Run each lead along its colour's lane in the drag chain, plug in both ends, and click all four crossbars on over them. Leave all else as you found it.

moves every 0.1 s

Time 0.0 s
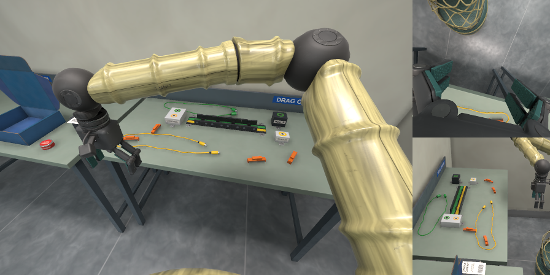C539 R435593339500600500402500521112e554523344 E511539

hold
R500498500
R500492500e500492500
R500485500e500484500
R500478499e500479500
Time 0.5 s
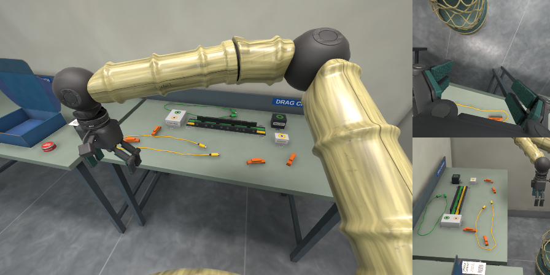C539 R435592339500600500402500521112e554524344 E511539

R500474499e500477499
R500474500e500477499
R500478500e500479500
R500479500e500479500
R500480500e500479500
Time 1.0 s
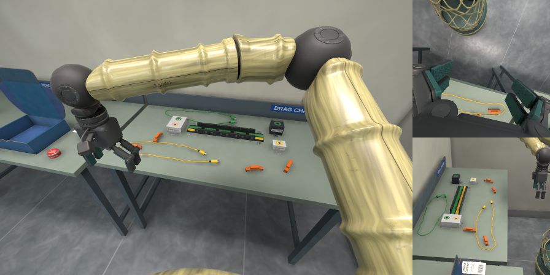C539 R435591339500600500402500521112e554524344 E511539

R500480500e500480500
R500480500e500480500
R500480500e500480500
R500481500e500480500
R500482500e500481501
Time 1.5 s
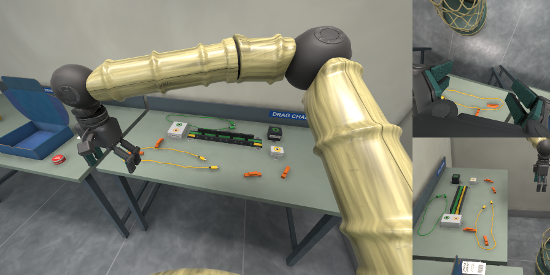C539 R435591339500600500402500521112e554524344 E511539

R500486500e499482502
R500493499
hold
hold
R500498501
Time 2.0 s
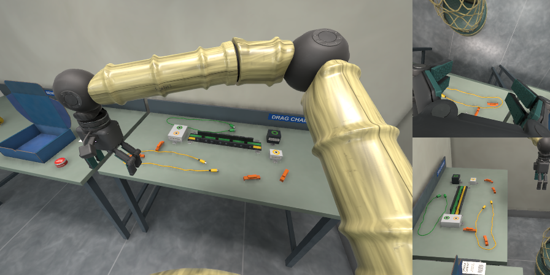C539 R435593339500600500402500521112e554524344 E511539

hold
hold
B505500502
B517500508
B532500515
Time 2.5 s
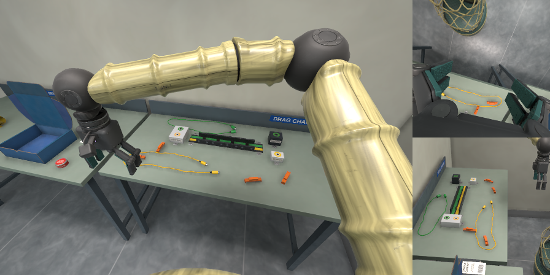C539 R435593339500600501402500521112e555524343 E511539

B544501522
R499501503 B552501526
B555501526
B555501526
B549501524
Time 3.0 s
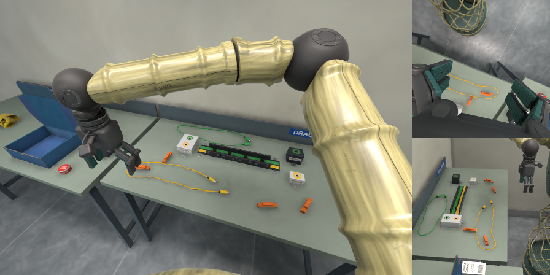C539 R435593339500600500402500521112e554523341 E511539

R500500499 B539501519
R500499498 B525500512
B511500504
hold
hold
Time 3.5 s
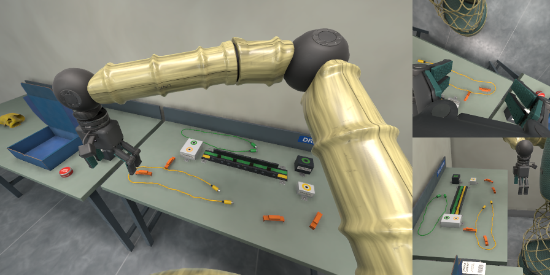C539 R435593339500600500402500521112e554524344 E511539

R500500500
hold
hold
hold
hold
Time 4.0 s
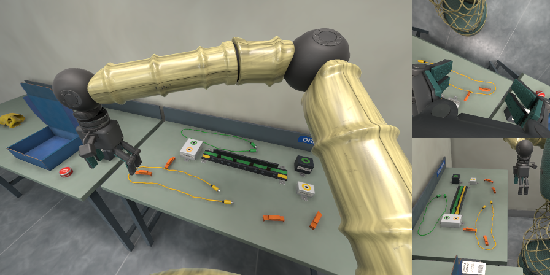C539 R435593339500600500402500521112e554524344 E511539

hold
E497502
E480512
E453527
E431539
E429540
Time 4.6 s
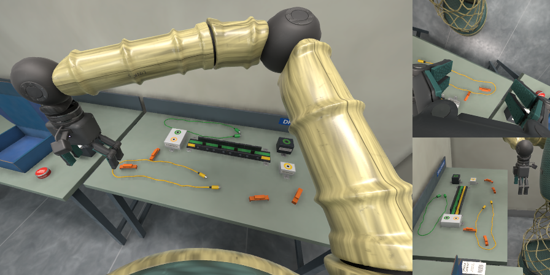C544 R420591329500600500400500506112e537522352 E503544

E448529
hold
hold
hold
hold
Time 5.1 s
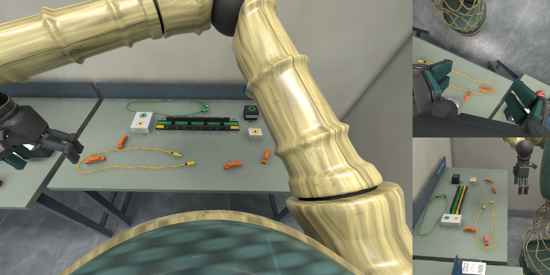C550 R404590315500600500401500488112e515520358 E492550

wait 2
R498503503500501500497
R495507508500502500500
R491513515499507500492
R487519521499513500483
R484525527499522500500
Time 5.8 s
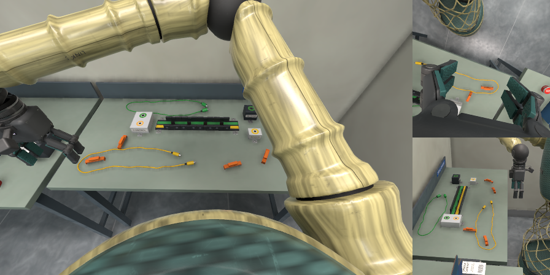C550 R400595321501600499400501499093e513523359 E492550

R481528531498528501487
R479530534499532501500
R479531536499534500486
R479533535500534500500
R479535535500534500487
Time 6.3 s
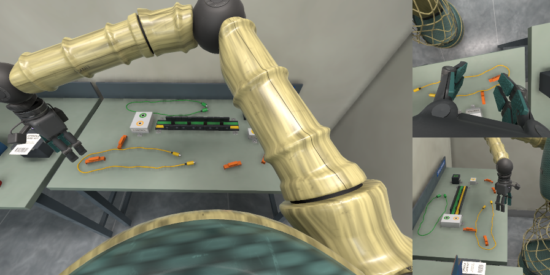C550 R390611339500600497416502554068e506531359 E492550

R480536533501534500500
R482538531501534499488
R483539528502533499500
R485539526502530500492
R487535521502524500500
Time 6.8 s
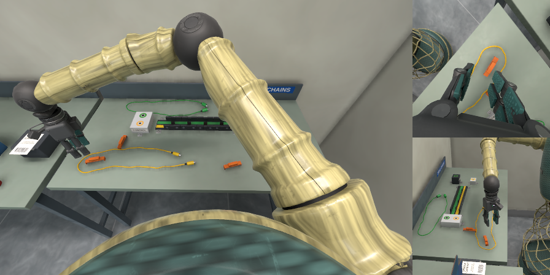C550 R380632355500600498461502592039e496540358 E492550

R490529517502517500500
R493521511502510500500
R496514507
R498506503
R500502500500500501497
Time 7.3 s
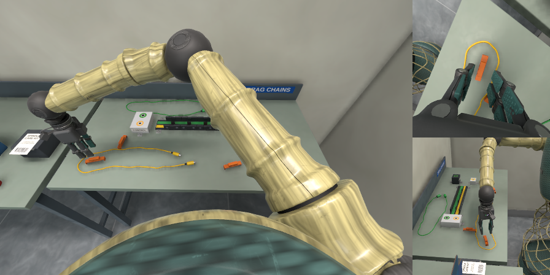C550 R377642361500600500478500597039e491547357 E492550

Re500495499
R500500500500500500500
hold
hold
hold
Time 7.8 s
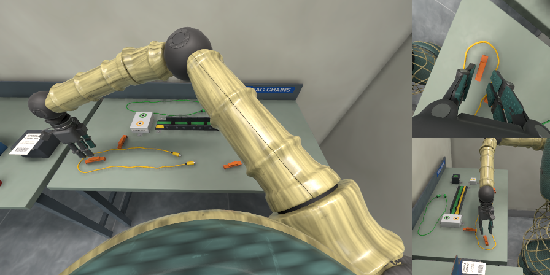C550 R377642361500600500478500598036e490546356 E492550

hold
R500503499
R500508499
R499516499
R499522500
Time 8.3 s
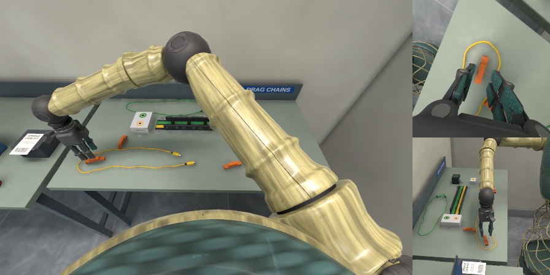C550 R377647360500600500478500598036e490548356 E492550

R499523500
R500520500
R500515500
R500510500
R500505500
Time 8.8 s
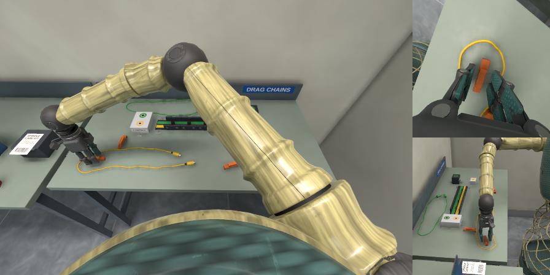C550 R377656361500600500478500598036e488554357 E492550

hold
hold
R501500500500500500464
hold
hold
hold
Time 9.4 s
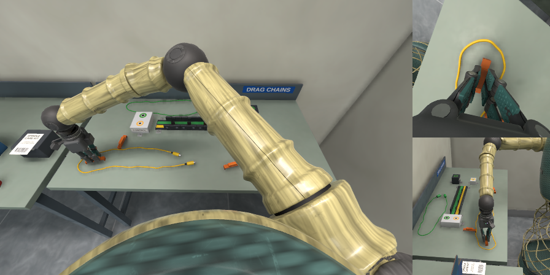C550 R377656361500600500478500598013e488554357 E492550

hold
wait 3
R500493499
R500486500
R503478501
R509473502
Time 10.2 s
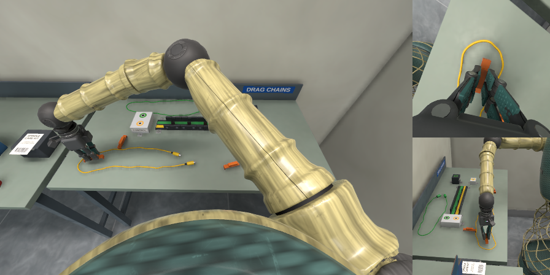C550 R377651361500600500478500598013e490551357 E492550

R522479505
R534489507
R545496510
R551500511
R554501512e547484514
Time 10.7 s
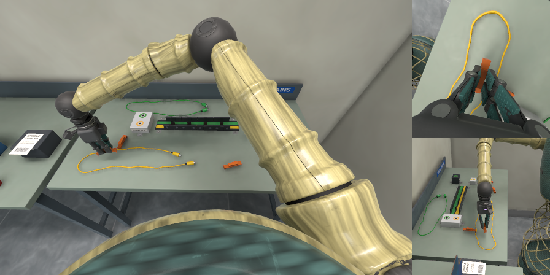C550 R396645365499600500478500598013e508542364 E492550

R555501512e547485512
R555500511
R555500512
R555501512
R554501512
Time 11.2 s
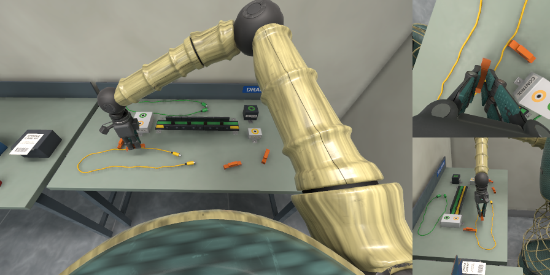C550 R426645370499600500478500598013e534535369 E492550

R554501512
R554500512
R554500511
R555501512
R554501512
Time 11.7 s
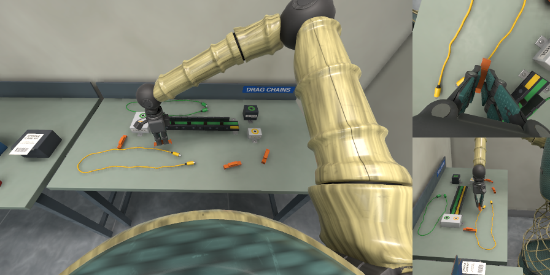C550 R455646377499600500478500598013e561532369 E492550

R554500512
R554500512
R553500512
R554501511
R553501511
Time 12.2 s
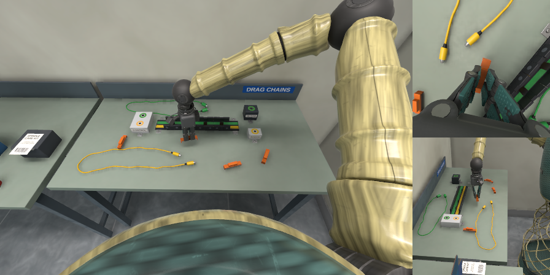C550 R484646382499600500478500598013e589531364 E492550

R549502511
R543504509
R530514506
R517522504
R507523502
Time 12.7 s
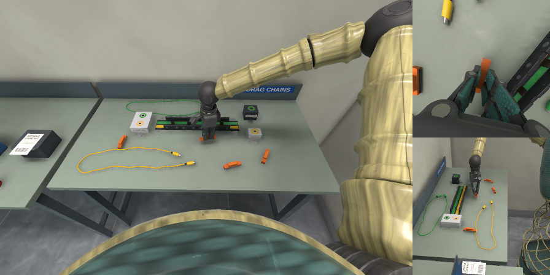C550 R504652386499600500478500598013e604535359 E492550

R501517501
R499508500
hold
hold
hold
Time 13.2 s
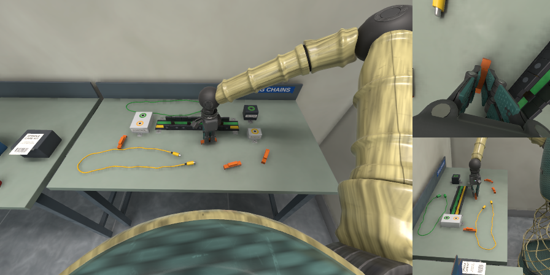C550 R505656387500600500478500598013e604537360 E492550

R500500499500500500523
hold
hold
hold
R500499500
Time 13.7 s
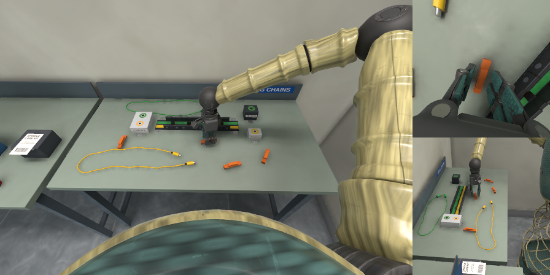C550 R505656386500600500478500598037e604537360 E492550

R500494500
R499487501
R499477504
R498470510500500500503
R496471523501499499500
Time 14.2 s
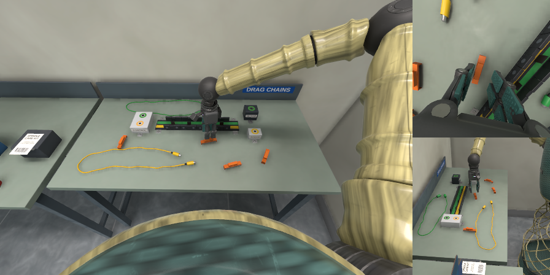C550 R504646390500600500478500597040e605532358 E492550

R493476535501498497500
R492481544501497497500
R490484549501496497500
R491488551501496498500
R491493552501496498503
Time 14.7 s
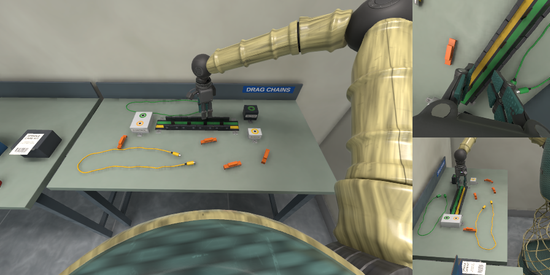C550 R500637415504600501472500596040e596531362 E492550

R491500552501496499500
R490505551501496499504
R492509545501497500500
R493510538501497500500
R495509527
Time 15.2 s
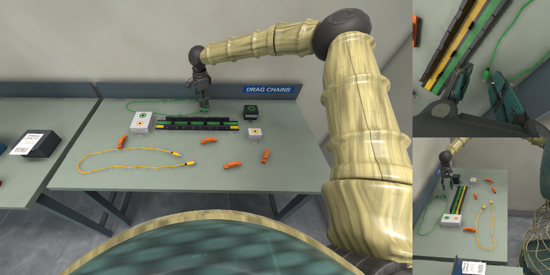C550 R496640438505600501466501594044e583540368 E492550

R497506516
R498503507
hold
hold
hold
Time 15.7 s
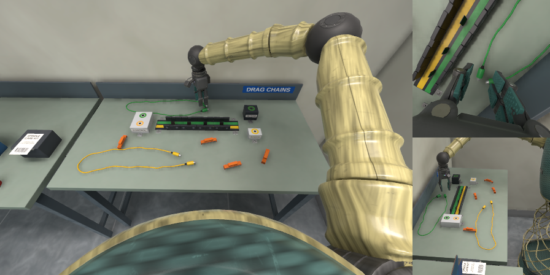C550 R496641441505600502466500594044e580542369 E492550

R500506500
R499513500
R498524501
R497531501500499501500
R497531500
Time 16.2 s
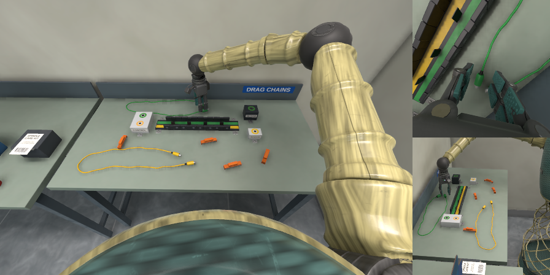C550 R495652442504600501465500594044e579547371 E492550

R499525500
R499518500
R500513499
R500507499
R500502500
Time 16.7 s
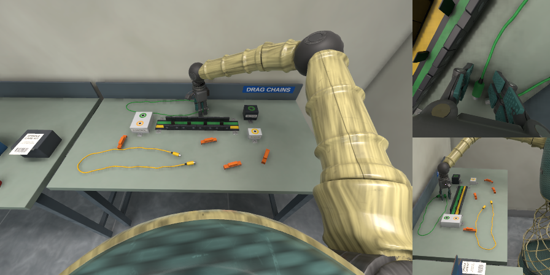C550 R495660442504600502465500594044e577553372 E492550

hold
R500500500500500500460
R500500500500500500460
R500500500500500500460
hold
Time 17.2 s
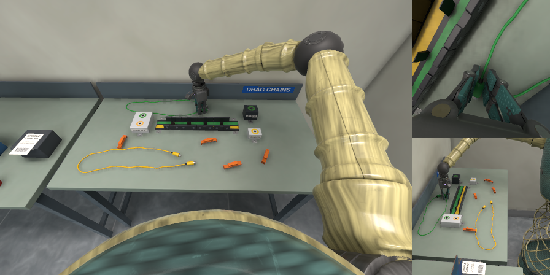C550 R495659442504600501465500594018e577553372 E492550

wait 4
R499494500
R498487499501501499500
R491479493501502497500
R483475485502504495500
R472474478503506492500
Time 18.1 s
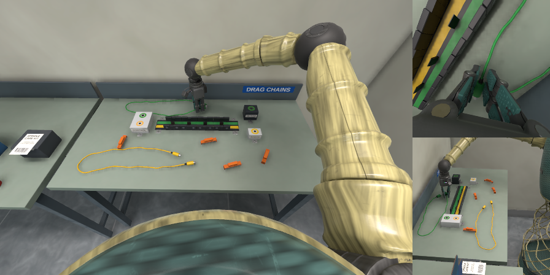C550 R491652439508600503468500595018e574546371 E492550

R464475472503508490500
R461476469502509488500
R461476467502510488500
R464478464502511487500
R468479461502512486500
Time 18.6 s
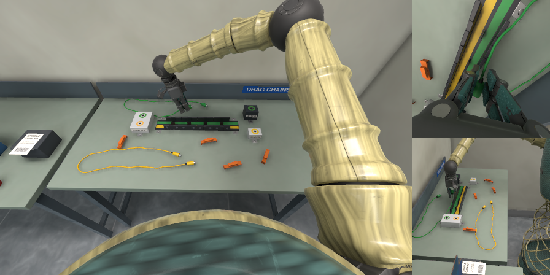C550 R472639423529596505485500599018e551533369 E492550

R475484456501514485500
R484489454500515484500
R499497458499515485500
R511503468499514486500
R518507488498511487500
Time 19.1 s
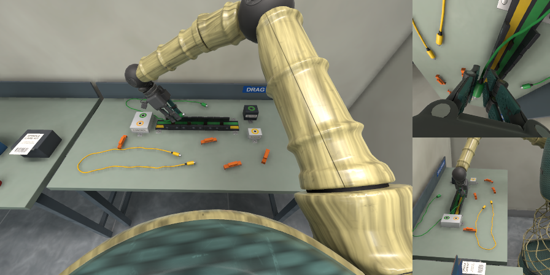C550 R467635401554584495511499599018e532527366 E492550

R520508509497507486500
R520509529497504486500
R520509542498501487500
R522510540499499489500
R525511532499499492500
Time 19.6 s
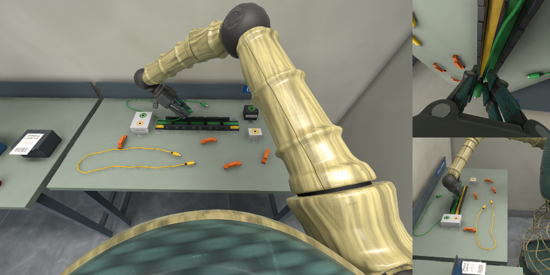C550 R477639415571569487518501598018e524538367 E492550

R532515518500499496500
R538518506
R543516499500498500500
R544511497500497501500
R545506498500497501500e535485501
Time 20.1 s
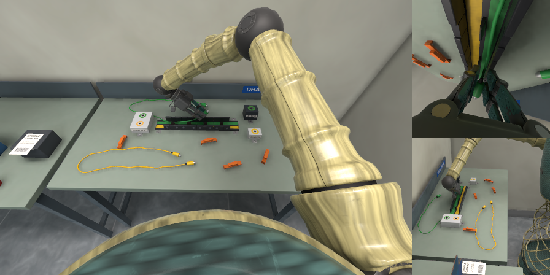C550 R498647419574566489515500599018e535539370 E492550

R545501498500496502500e536482499
R545499499500496502500e538483498
R545499499500496503500e539484497
R546499499500496502500e539485496
R545500499500496502500
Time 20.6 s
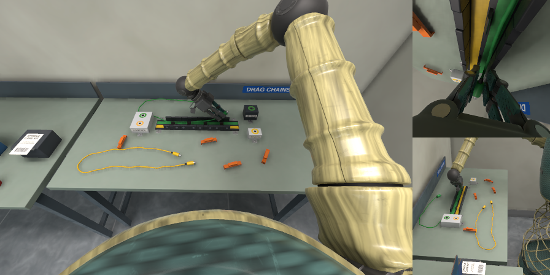C550 R522648418572569495507500600018e556530369 E492550

R540502499500495502500
R535505500500494501500
R529511502500491500500
R525516506500488500500
R515512516500482500500
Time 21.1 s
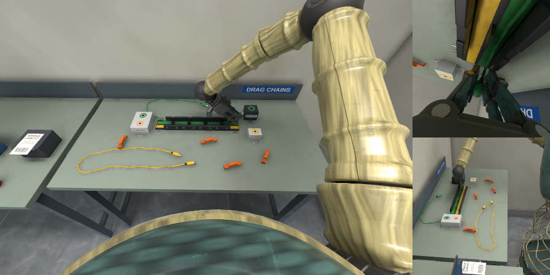C550 R539651418570571503495500600018e570527367 E492550

R506504525500477500500
R501500528500476500500
R501499527501478500500
R501499520501484500500
R500499512501490500500
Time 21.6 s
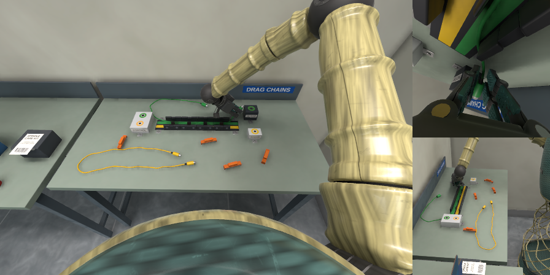C550 R543654431564571529458500591018e573525365 E492550

R499499506500495500500
hold
hold
R500500499501500500500
hold
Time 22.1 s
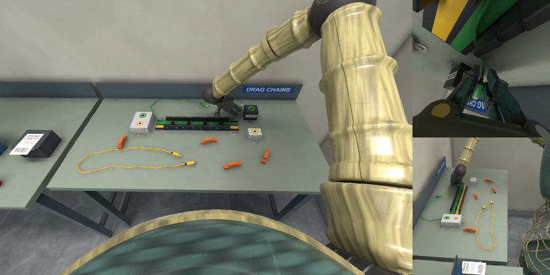C550 R542653433562571534452500588018e573525365 E492550

hold
hold
hold
R500499504500503500500
R501499510499506501500
R503500518499512502500
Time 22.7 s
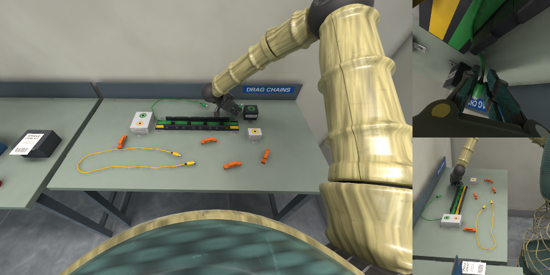C550 R543653435563571531456500590018e573526366 E492550

R506500525499517503500
R512499530499522506500
R521498530499526508500
R534498522499527511500
R544498510500525514500
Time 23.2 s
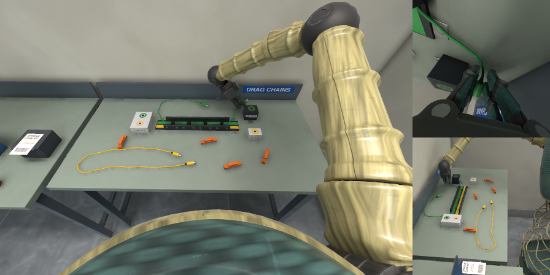C550 R552653448560580502496500600018e577538369 E492550

R551497502501524516500
R554496497502523516500
R555497496504522516500
R554498496505522515500
R553497494507524515500
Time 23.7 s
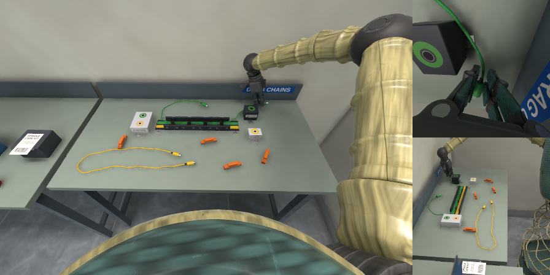C550 R581652448531594487539500592018e608541360 E492550

R548494492508525514500
R537490484509528513500
R524486476509531511500
R509481470510534509500
R497478467511535508500
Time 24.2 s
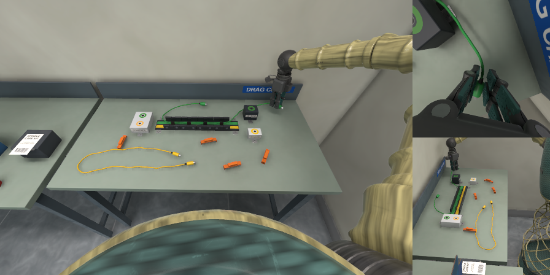C550 R597646438504600495581500559018e636539340 E492550

R490479470513533507500
R487482476515530506500
R485486482517527505500
R483488487519524504500
R482490491520521502500
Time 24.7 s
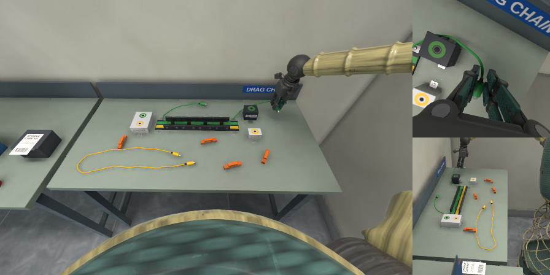C550 R590638426498597526600500508018e651530321 E492550

R481492493520519501500e507497489
R480494496520517499500e505507497
R481495499521516498500e498507506
R480495502522516496500e490503515
R478495503523515494500e478498526
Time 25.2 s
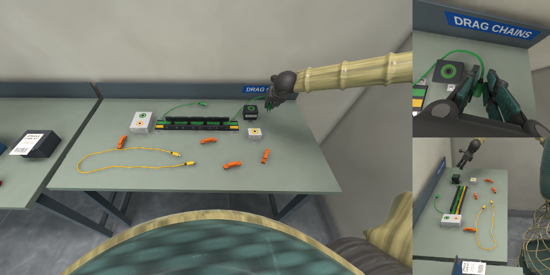C550 R580635425515580558597500476018e650531321 E492550

R478496505523515493500e470498534
R479496505522514492500
R479497505522514491500
R479497506522514490500
R479497506521515489500
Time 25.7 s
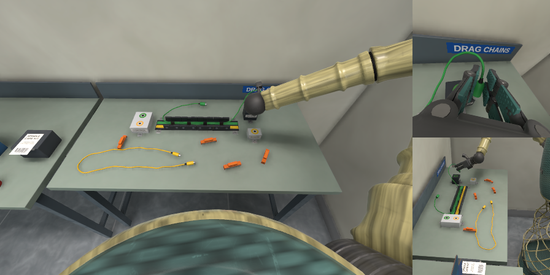C550 R570633427542548577588500452018e631532342 E492550

R480497506520515487500
R482498505518513487500
R486501504516510487500
R492503502513507489500
R497504501509503492500
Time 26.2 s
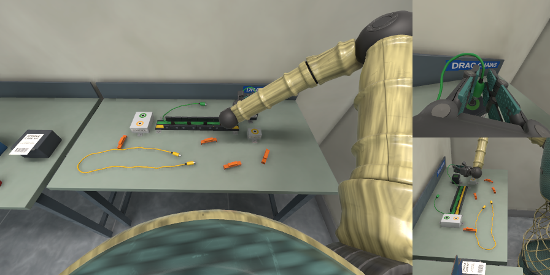C550 R562632430564511576576500435018e605540361 E492550

R500502500505501496500
R500500499
hold
hold
R500501500500500499500
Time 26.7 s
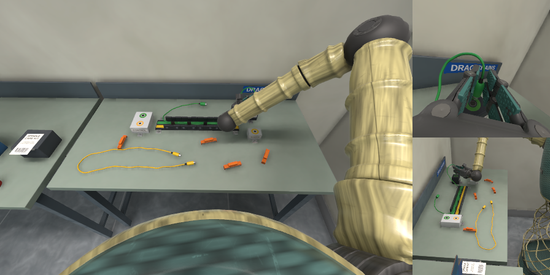C550 R561633430565506576576501435018e602542362 E492550

R500504501501500499500
R499509501501500498500
R499511501e491507505
R499511500e493507504
R500511499e496507503
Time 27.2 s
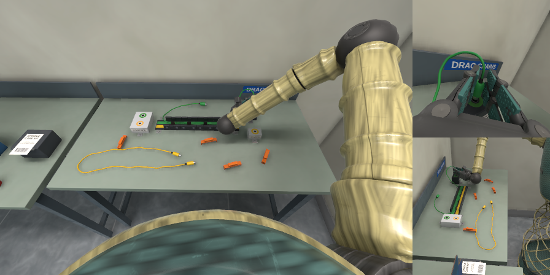C550 R561637430565504576576499435018e599545364 E492550

R500511499
R500512500
R500515500
R501517500499500501500
R501518500
